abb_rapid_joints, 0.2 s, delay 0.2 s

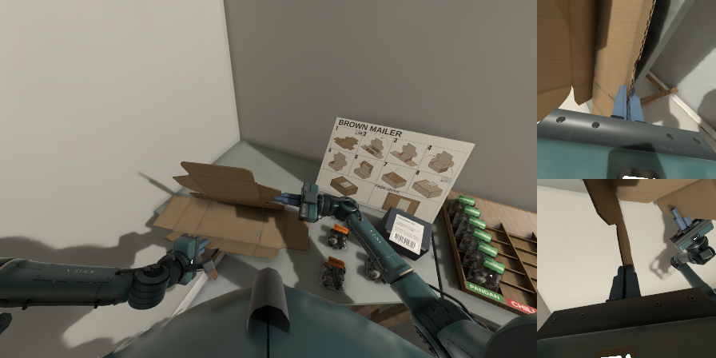R joints 19 20 -25 82 -61 59 -108, 483 -29 138, 18 98 6, -93 19 -32, 2. L joints 59 62 -115 130 -16 -60 11, 382 198 35, 75 -17 -64, -63 12 -77, 3. Torso joints 428. Base. Head 0 43. Camera 111 0 561, 73 0 -68, 0 -100 0
T_ROB_R: MoveAbsJ [18.9,20.4,-25.0,82.4,-61.2,59.4,-108.4], vmax, fine, tool0;
T_ROB_R: g_MoveTo 2.1;
T_ROB_L: MoveAbsJ [59.4,61.6,-115.3,129.9,-16.3,-59.7,10.9], vmax, fine, tool0;
T_ROB_L: g_MoveTo 2.8;
Set_torso [428.0];
Set_base [0.0,0.0,0.0];
Set_head [-0.1,43.0];

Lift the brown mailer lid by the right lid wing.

T_ROB_R: MoveAbsJ [28.6,19.0,-27.6,69.8,-56.5,56.0,-81.8], vmax, fine, tool0;
T_ROB_R: g_MoveTo 0.0;
T_ROB_L: MoveAbsJ [77.9,56.6,-116.3,127.0,30.1,-57.4,-10.0], vmax, fine, tool0;
T_ROB_L: g_MoveTo 0.0;
Set_torso [426.0];
Set_base [0.0,-0.1,0.0];
